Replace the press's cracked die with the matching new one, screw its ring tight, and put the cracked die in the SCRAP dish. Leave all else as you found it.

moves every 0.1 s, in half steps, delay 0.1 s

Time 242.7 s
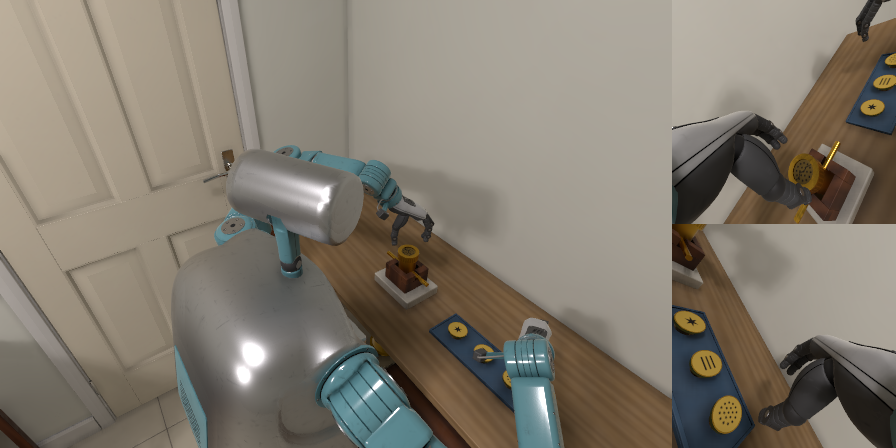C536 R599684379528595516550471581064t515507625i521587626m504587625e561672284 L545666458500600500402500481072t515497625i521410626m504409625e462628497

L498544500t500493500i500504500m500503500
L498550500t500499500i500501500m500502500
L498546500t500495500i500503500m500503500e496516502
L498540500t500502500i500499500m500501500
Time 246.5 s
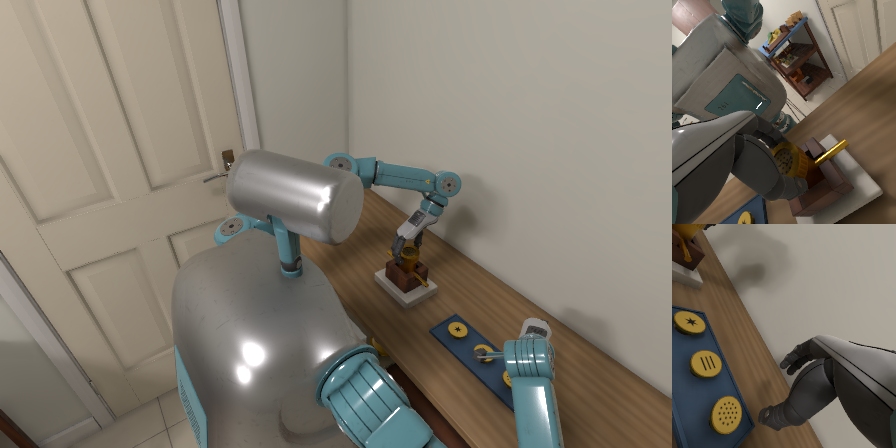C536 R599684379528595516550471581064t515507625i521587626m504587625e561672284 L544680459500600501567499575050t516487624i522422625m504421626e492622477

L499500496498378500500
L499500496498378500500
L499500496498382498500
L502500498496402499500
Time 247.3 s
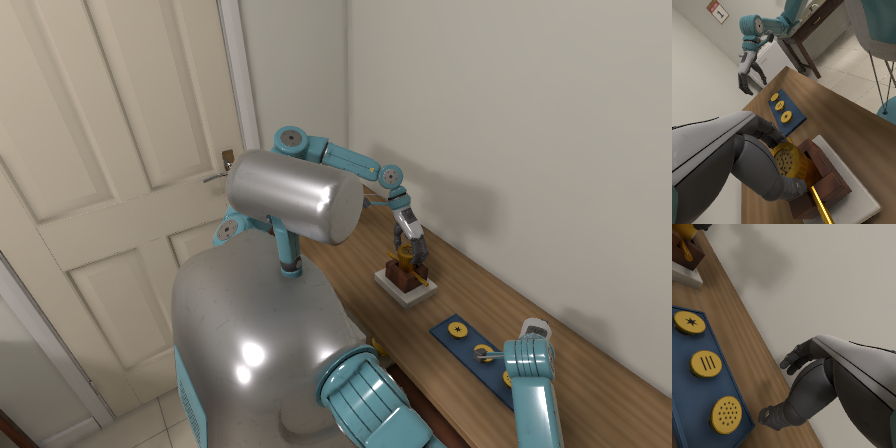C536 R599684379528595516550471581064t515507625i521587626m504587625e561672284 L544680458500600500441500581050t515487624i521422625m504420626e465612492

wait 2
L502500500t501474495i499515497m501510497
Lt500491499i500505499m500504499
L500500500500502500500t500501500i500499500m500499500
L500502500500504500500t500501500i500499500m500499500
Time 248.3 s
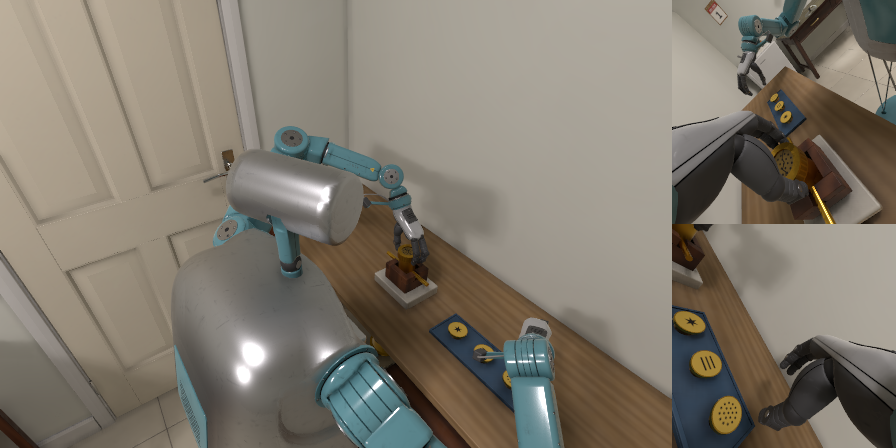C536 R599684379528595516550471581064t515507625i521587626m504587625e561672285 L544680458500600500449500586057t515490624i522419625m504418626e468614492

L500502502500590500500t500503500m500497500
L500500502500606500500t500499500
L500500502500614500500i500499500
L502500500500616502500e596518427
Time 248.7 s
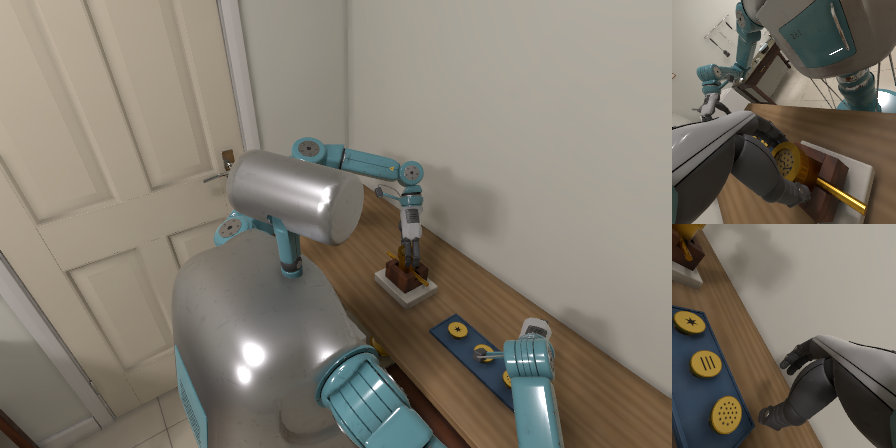C536 R599684379528595516550471581064t515507625i521587626m504587625e561672285 L544680459501600500515500599064t515494624i521415625m504414626e484622485

L502500500502616502500
L502500500502614500500
L500502502502614500500
L502500502502616500500e536488447
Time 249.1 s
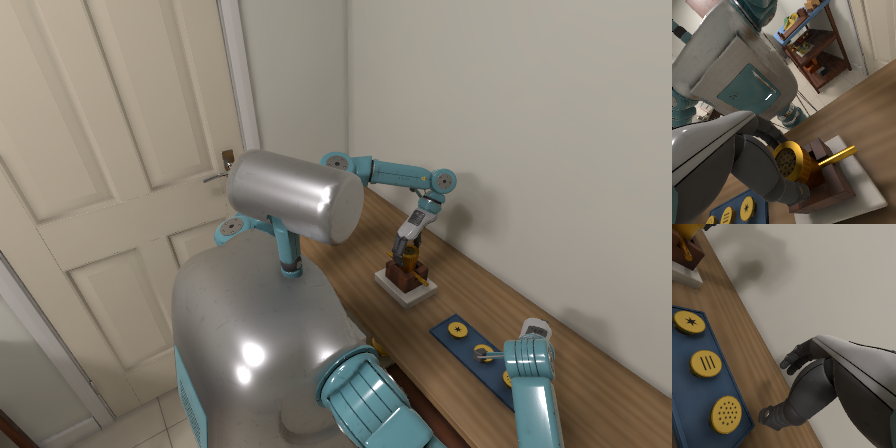C536 R599684379528595516550471581064t515507625i521587626m504587625e561672285 L544680459500600499578500562064t515493624i521415625m504414626e497624473

L502498500502616500500
L502500500504614499500e507468477
L502500502502614500500
L502500500502616500500
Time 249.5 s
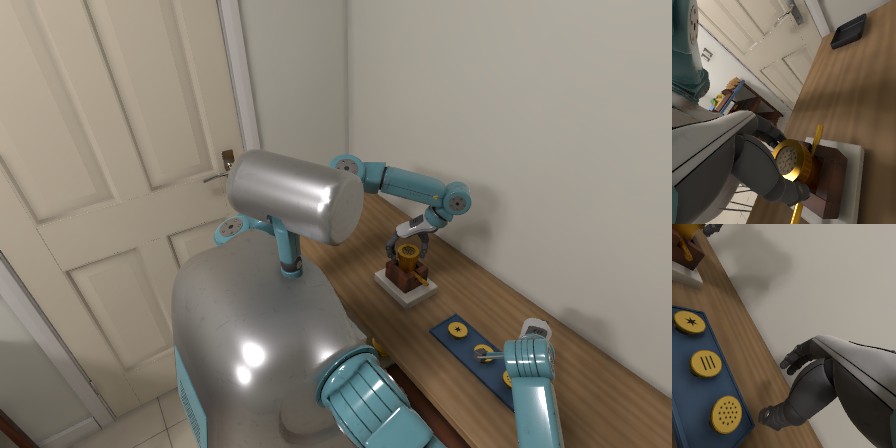C536 R599684379528595516550471581064t515507625i521587626m504587625e561672285 L544680459500600500596500472064t515493624i521415625m504414626e501619465

L502500500500614500500
L502500498500614500500e465456523
L500498498500614500500
L500498498500614500500
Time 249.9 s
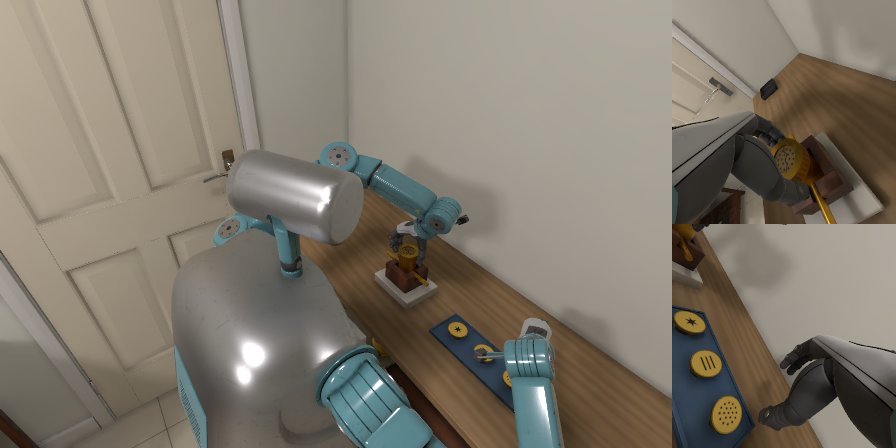C536 R599684379528595516550471581064t515507625i521587626m504587625e561671284 L545680459500600500542500409064t515493624i521415625m504414626e494610470

L500500498498614500500
L500500498500614500500
L498500498500614500500
L498500498500612500500e415504561
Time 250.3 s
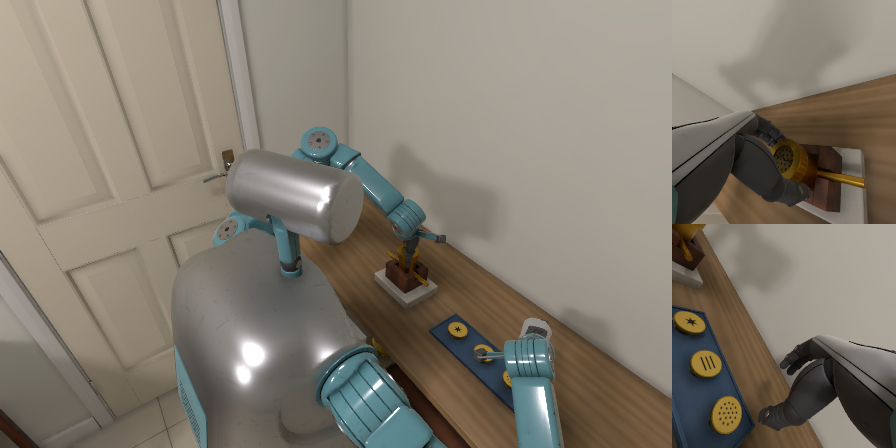C536 R599684379528595516550471581064t515507625i521587626m504587625e561672284 L545680458500600500459500409064t515493624i521414625m504414626e480608482

L498502498500612500500
L498500498500610500500
L498500502500594500500
L498500502498570500500e451516524
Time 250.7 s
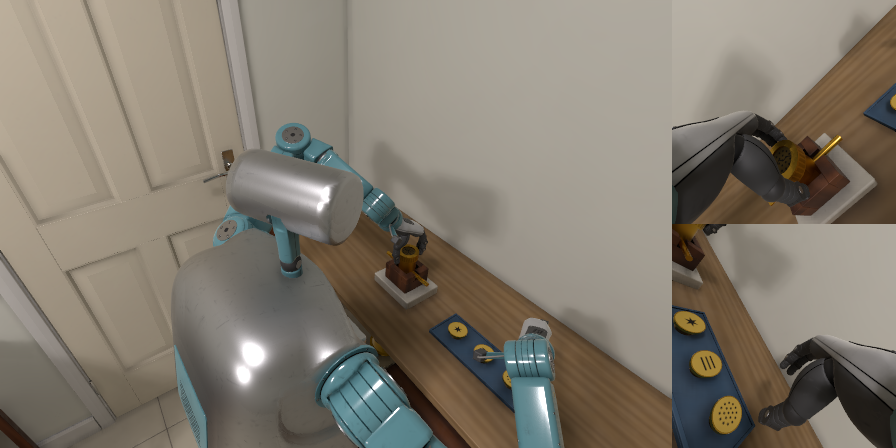C536 R599684379528595516550471581064t515507625i521587626m504587625e561672284 L544680458500600501406501467064t515493624i521414625m504414626e463612493

L500500502498538500500
L502500502500514500500
hold
hold
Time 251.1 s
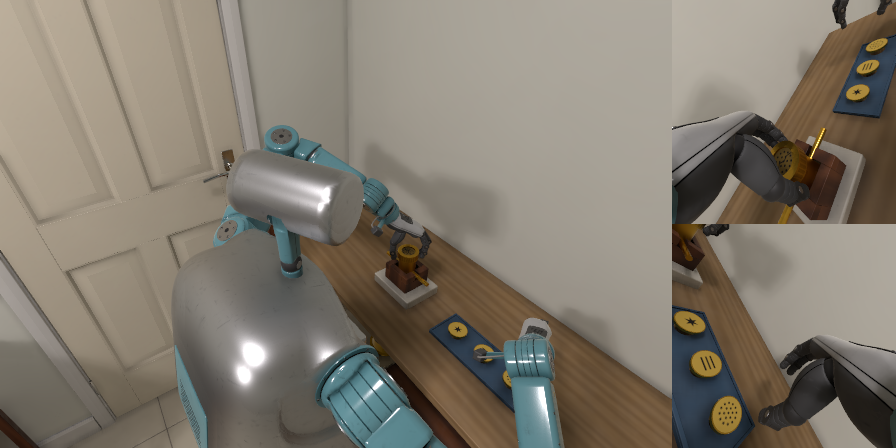C536 R599684379528595516550471581064t515507625i521587626m504587625e561672284 L544680458500600500400501491064t515493624i521414625m504414626e460613494

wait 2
Lt500495500i500505500m500505500
L498500500500498500500t500490500
Lt500495500i500505500m500505500
L498500500500492500500t500496500i500501500m500500499
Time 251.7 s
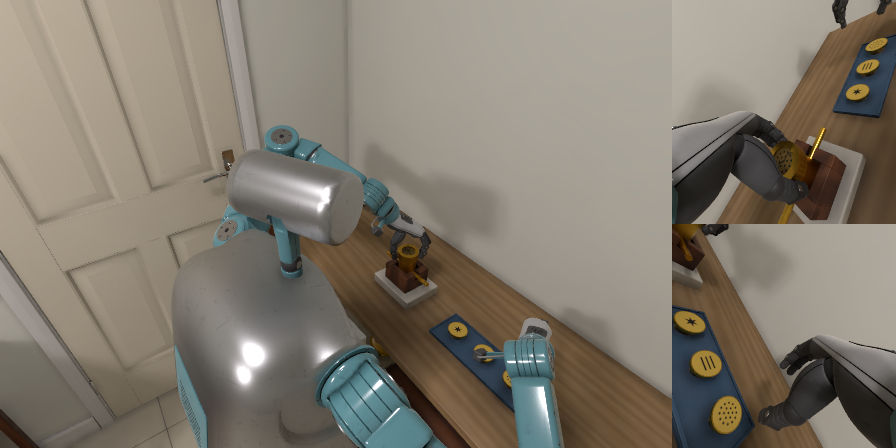C536 R599684379528595516550471581064t515507625i521587626m504587625e561672284 L544680458500600500400500491057t515489625i521417625m504417626e460613494

L500500500500464500500t500496500i500504500m500503499
L500500500500434500500t501483498i500512499m500508499
L500500502500410500500t502472494i499521497m500512498e564476464
L500500502500394500500t502469492i499522496m500513497
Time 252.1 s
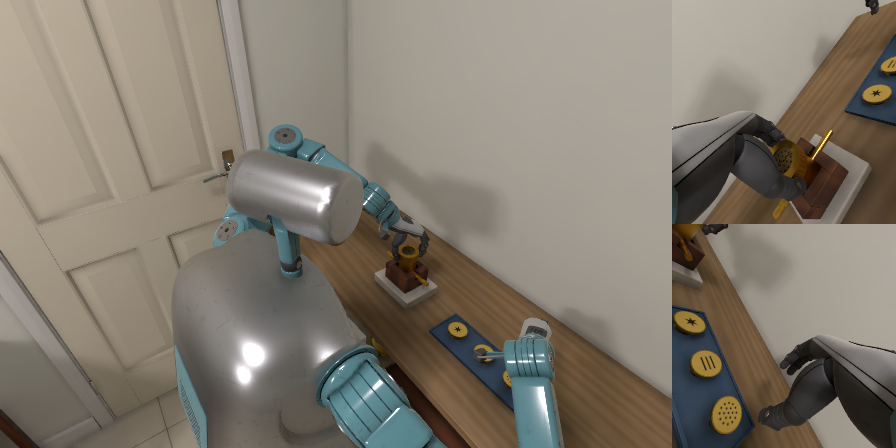C536 R599684379528595516550471581064t515507625i521587626m504587625e561672285 L545680458500600500409500458052t515485625i522418625m504417625e468610490

L500500502500384500500t502468491i499524495m500515497e591478438
L500502502500382500500
L500500502500384502500t502469492
L498500502500384502500t502470492i498522496m501513497
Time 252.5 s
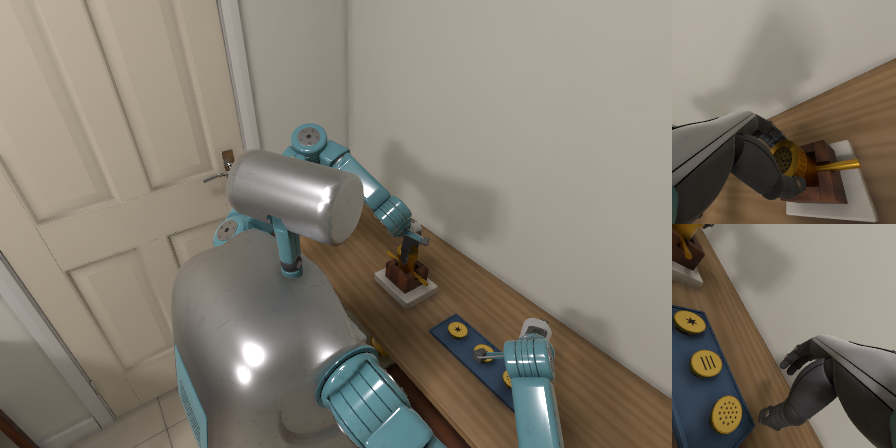C536 R599684379528595516550471581064t515507625i521587626m504587625e561672285 L545680459501600500470500405051t516484624i522419625m504418625e486608477

L496500501500384500500t502472493i498520496e565518443
L496502499500384500500t501474494i498519497m501511498
L496500499500384502500t500476495i499518497
L496500499500384502500t499477495i499517497m500510498
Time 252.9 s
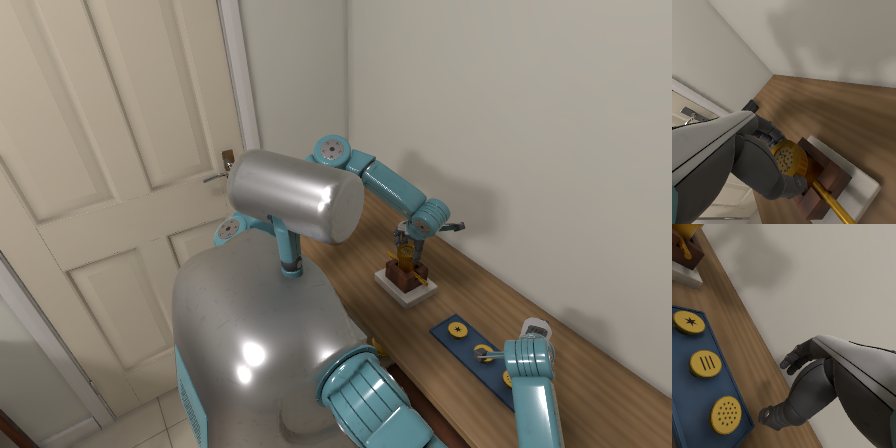C536 R599684379528595516550471581064t515507625i521587626m504587625e561672285 L545680459501600500553500415051t518485624i522419625m505418625e498613467

L496502499500384500500i499516498
L496502497500384500500t498477496
L496500497498386500500
L496500497498386500500e496522515
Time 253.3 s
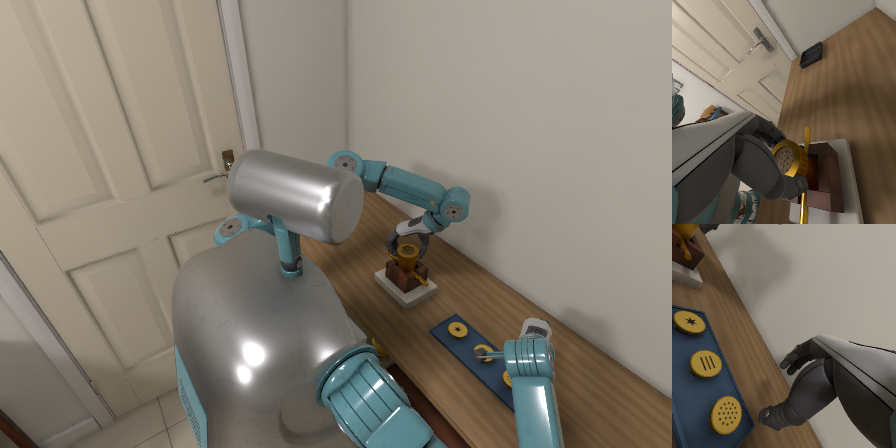C536 R599684379528595516550471581064t515507625i521587626m504587625e561672285 L545680460500600501596500474051t518486624i522420625m504419625e501620465

L496502497498384500500t498473495m500508499
L498502496498382500500
L498502496498382500500t499471494i499515498
L498502496498384498500t501471494
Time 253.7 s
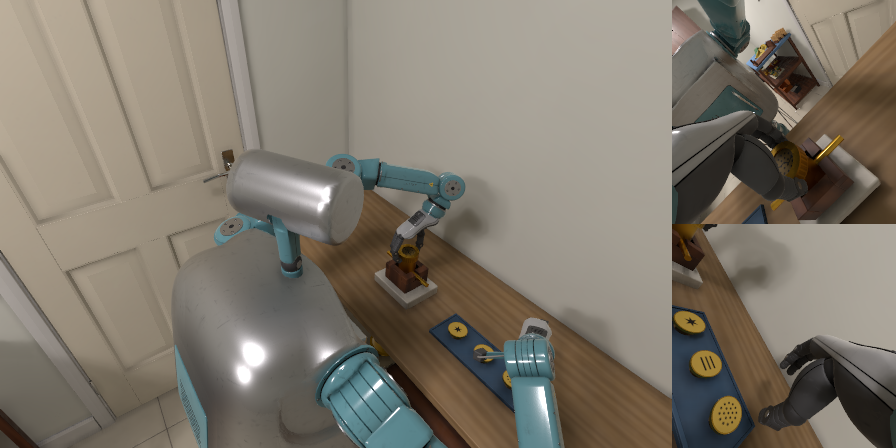C536 R599684379528595516550471581064t515507625i521587626m504587625e561672284 L544680459500600501577500564052t515487624i522422625m504420625e495623474

L500502498498384498500t502472494e418478571
L500502498498382498500
L500500498498382500500
L500500498498386500500t503474495i499514497
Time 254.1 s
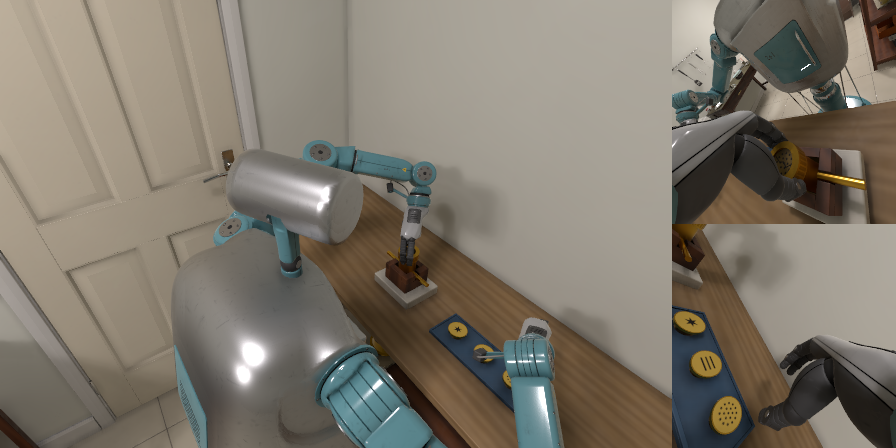C536 R599684379528595516550471581064t515507625i521587626m504587625e561672284 L544680459500600501502499600051t514486624i522421626m504419626e477617488

L502500498498406498500
L502500498498428498500
L502500498498460498500t503475495i499513498e474472499
hold
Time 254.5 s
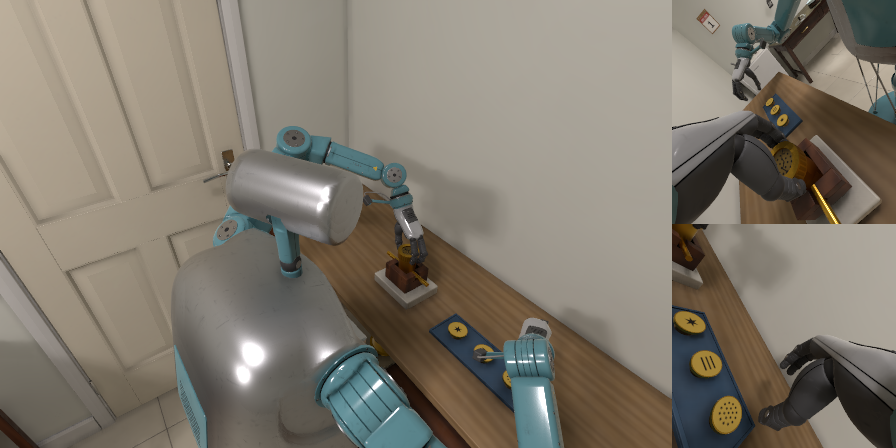C536 R599684379528595516550471581064t515507625i521587626m504587625e561672284 L544680459500600500443500582051t514486624i522421625m504419626e465610491

L502500500500498500500
Li499514498
hold
Lt502481497i499511499m500506499
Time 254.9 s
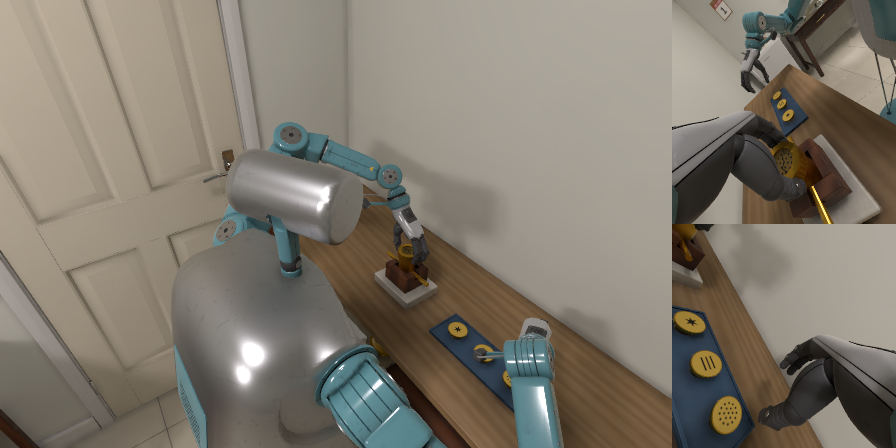C536 R599684379528595516550471581064t515507625i521587626m504587625e561672284 L544680459500600500441500581052t515487624i521421625m504419626e465610491

Lt501494500i500504500m500502500
Lt500501500i500499500m500499500
L500500500500502500500t500501500i500499500
L500502500500510500500t500501500i500498500m500498500
L500502500500536500500t500501500i500498500m500497500
L500500502500564500500t500505500i500495500m500495500
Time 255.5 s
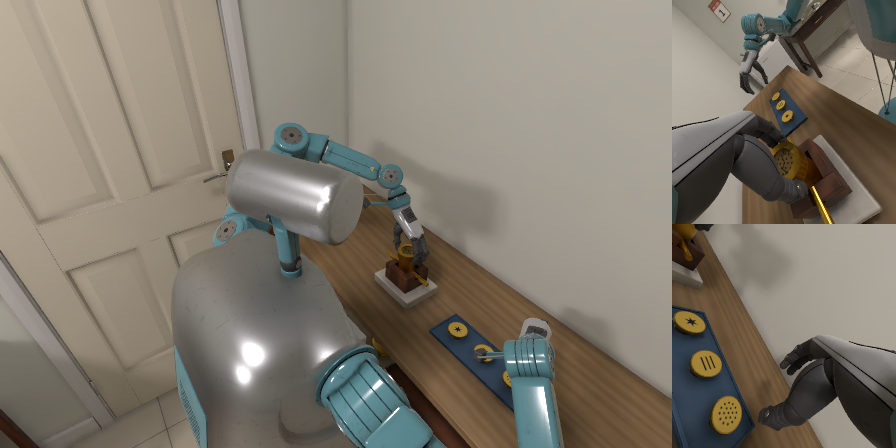C536 R599684379528595516550471581064t515507625i521587626m504587625e561672284 L544680458500600500444500583056t515489624i521419625m504418626e466610491

L500500502500590500500m500497500
L500502502500606500500t500503500
L500502500500614500500t500500499
L502500500502616502500t500499500
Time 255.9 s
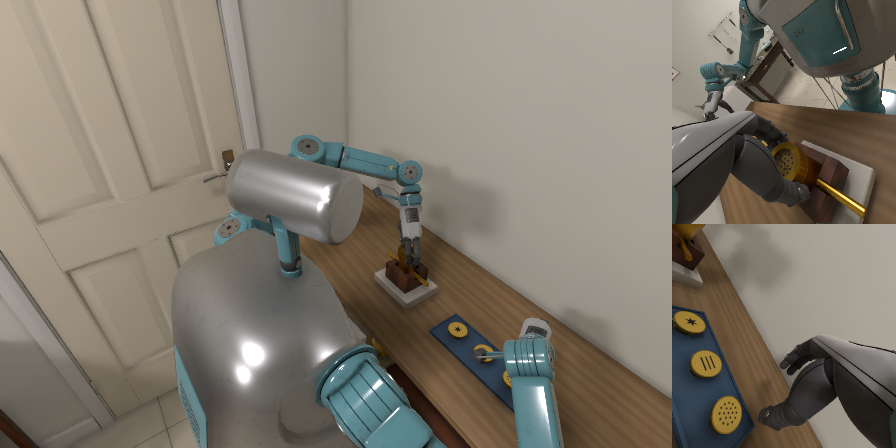C536 R599684379528595516550471581064t515507625i521587626m504587625e561672284 L544680459501600499512501599064t515494624i521415625m504414626e484621485

L502500502502616502500
L502500502502616500500
L500500500502616500500e554498435
L502500500502616500500
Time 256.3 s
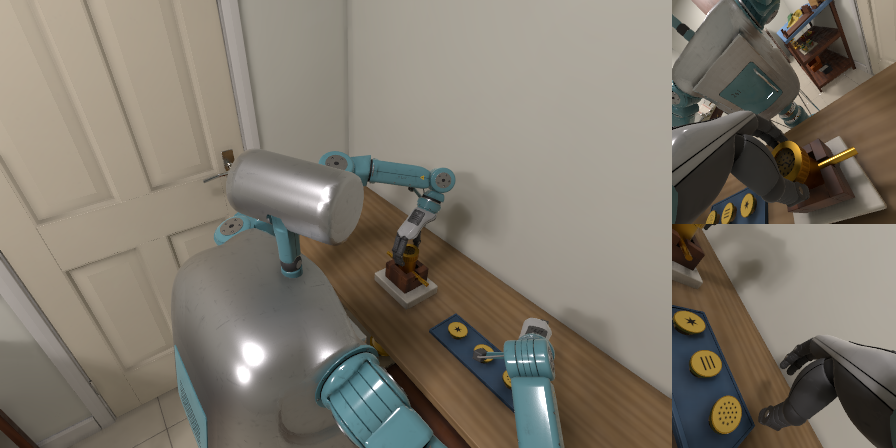C536 R599684379528595516550471581064t515507625i521587626m504587625e561672285 L544680459501600499583500556064t515493624i521415625m504414626e499624470

L502500502502616500500
L502500502502616500500e509468475
L502498500502616500500
L502498498502616500500
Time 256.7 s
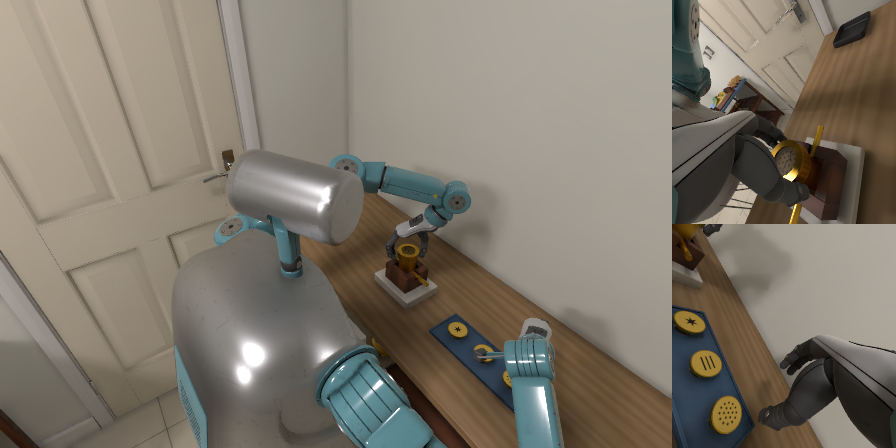C536 R599684379528595516550471581064t515507625i521587626m504587625e561672285 L544680459500600499599500484064t515493624i521415625m504414626e502620465

L502500500500614500500
L502500500500614500500
L500500498500614500500
L500500498500614500500e447464541
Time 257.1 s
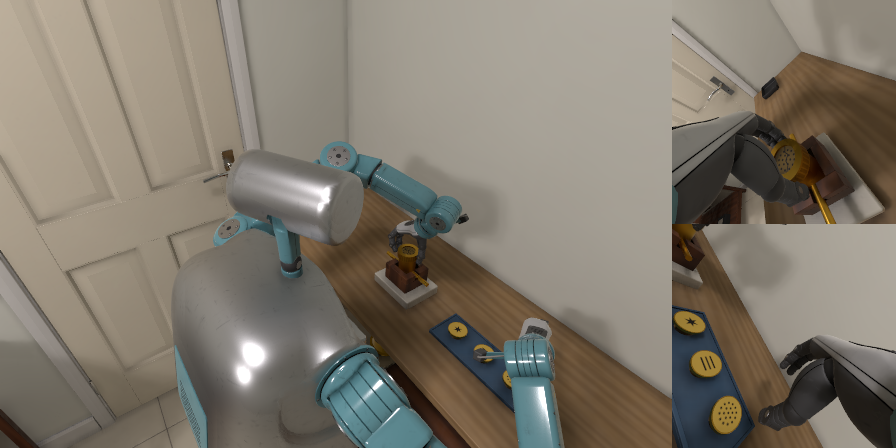C536 R599684379528595516550471581064t515507625i521587626m504587625e561672284 L545680459500600500543500410064t515493624i521414625m504414626e494611470

L500500498500614500500
L500500498500616500500
L498500498498616500500
L498500498498614500500
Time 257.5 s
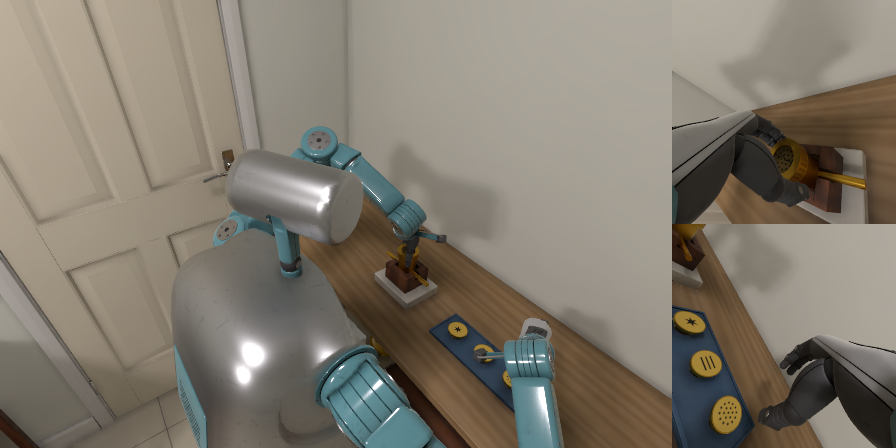C536 R599684379528595516550471581064t515507625i521587626m504587625e561672284 L545680459500600500460500408064t515493624i521414625m504414626e480607482

L498500498500614500500e409518562
L498500500500612500500
L498500500500594500500
L498502502498570500500e456518522
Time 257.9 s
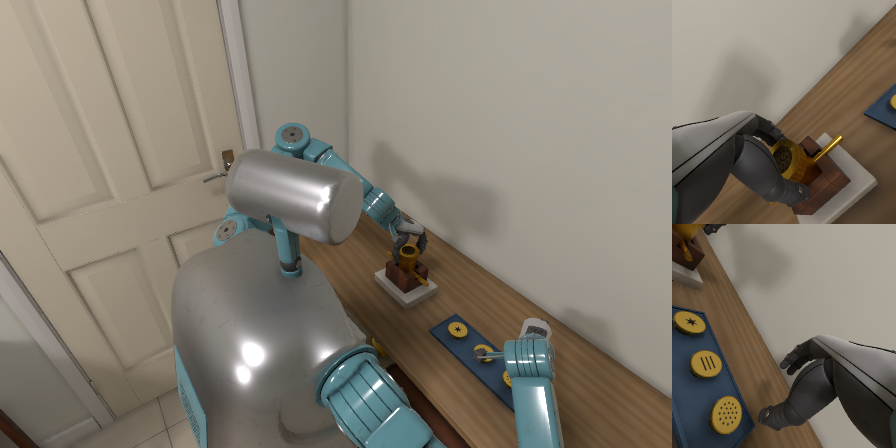C536 R599684379528595516550471581064t515507625i521587626m504587625e561672284 L544680458500600501406500467064t515493624i521414625m504414626e463612493

L500500502498538498500
hold
L500500500500502500500
hold
